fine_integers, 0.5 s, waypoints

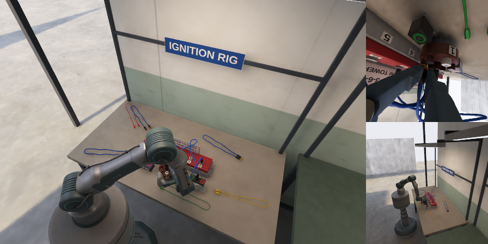R 353 -344 100, 75 38 -54, -41 91 6, 11. Base. Camera -305 -443 1179, 70 4 -71, 7 -100 2
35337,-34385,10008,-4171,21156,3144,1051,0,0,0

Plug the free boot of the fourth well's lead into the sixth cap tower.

34442,-34145,9829,-4165,21144,3126,0,-1,1,2
